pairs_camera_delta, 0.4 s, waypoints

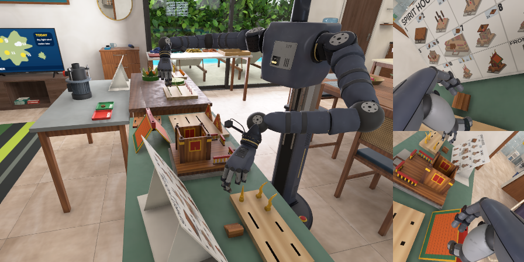R -153 -262 1268, -1 90 44, 8 44 -90, 23, tips 15 28 124, 24 65 125, 6 65 125, -10 40 66, -22 39 59. L 122 177 779, -3 92 39, 62 -29 73, 48, tips 15 -15 124, 24 -78 125, 6 -78 126, -10 -40 66, -21 -39 59. Base. Camera 632, 1 -90 -44

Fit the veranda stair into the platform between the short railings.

R: position x=+0 y=+0 z=+0 grip=-1 thumb thumb_x=+0 thumb_y=-1 thumb_z=+0 index index_x=+0 index_y=+0 index_z=+0 middle middle_x=+0 middle_y=+0 middle_z=+0 ring ring_x=+0 ring_y=+0 ring_z=+0 little little_x=+0 little_y=+0 little_z=+0 | L: position x=+0 y=+34 z=-32 rotation rx=+1.9 ry=-23.1 rz=-11.4 grip=-1 thumb thumb_x=+0 thumb_y=+0 thumb_z=+0 index index_x=+0 index_y=+0 index_z=+0 middle middle_x=+0 middle_y=+0 middle_z=+0 ring ring_x=+0 ring_y=+0 ring_z=-1 little little_x=+1 little_y=+0 little_z=+0 | base forward=+0 left=+0 turn_left=+0.0
